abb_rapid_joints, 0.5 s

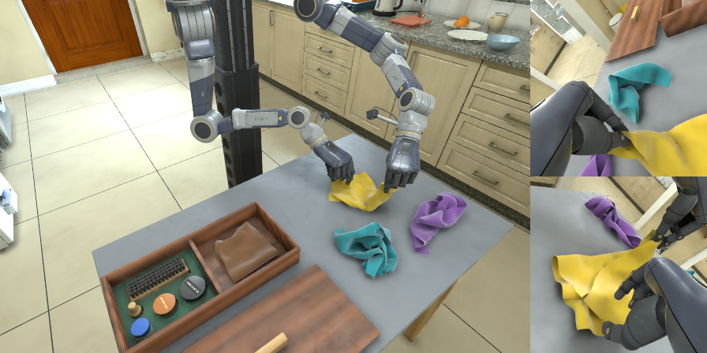R joints 12 12 -58 90 -15 -53 34, 475 46 36, 21 7 -98, 92 33 22, 20, tips 15 23 125, 15 71 126, 6 43 74, -10 40 66, -22 39 59. L joints 30 65 -85 60 -89 42 143, 622 68 97, 8 -11 -99, -57 81 -14, 0, tips 12 -39 126, 17 -48 125, 7 -45 63, -10 -43 56, -22 -42 51. Torso joints 635. Base. Camera 954 -519 654, -65 39 -65, 53 85 -3
T_ROB_R: MoveAbsJ [11.8,12.4,-57.7,90.0,-15.2,-53.0,33.9], vmax, fine, tool0;
T_ROB_R: g_MoveTo 19.6;
T_ROB_R: Set_thumb [15.1,22.5,124.7];
T_ROB_R: Set_index [15.4,70.8,125.9];
T_ROB_R: Set_middle [6.5,43.5,74.0];
T_ROB_R: Set_ring [-9.9,40.2,65.8];
T_ROB_R: Set_little [-21.7,39.3,59.2];
T_ROB_L: MoveAbsJ [29.6,64.7,-85.4,59.9,-88.8,41.7,143.2], vmax, fine, tool0;
T_ROB_L: g_MoveTo 0.0;
T_ROB_L: Set_thumb [11.6,-38.9,126.0];
T_ROB_L: Set_index [17.1,-48.5,124.7];
T_ROB_L: Set_middle [6.6,-44.9,63.0];
T_ROB_L: Set_ring [-10.0,-43.3,56.1];
T_ROB_L: Set_little [-22.0,-42.2,51.1];
Set_torso [635.1];
Set_base [0.0,0.0,0.0];

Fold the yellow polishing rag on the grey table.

T_ROB_R: MoveAbsJ [19.2,18.2,-59.5,91.1,8.9,-55.2,8.7], vmax, fine, tool0;
T_ROB_R: g_MoveTo 19.2;
T_ROB_R: Set_index [15.3,70.9,125.8];
T_ROB_R: Set_middle [6.4,43.4,74.4];
T_ROB_R: Set_ring [-9.9,40.2,65.9];
T_ROB_R: Set_little [-21.5,39.4,59.3];
T_ROB_L: MoveAbsJ [29.6,64.8,-85.4,59.9,-88.8,41.8,143.3], vmax, fine, tool0;
T_ROB_L: g_MoveTo 0.5;
T_ROB_L: Set_thumb [16.8,-63.7,117.3];
T_ROB_L: Set_index [20.9,-29.6,115.7];
T_ROB_L: Set_middle [6.6,-45.0,63.0];
T_ROB_L: Set_ring [-10.1,-43.2,55.8];
T_ROB_L: Set_little [-21.7,-42.2,51.1];
Set_base [0.1,0.2,0.0];
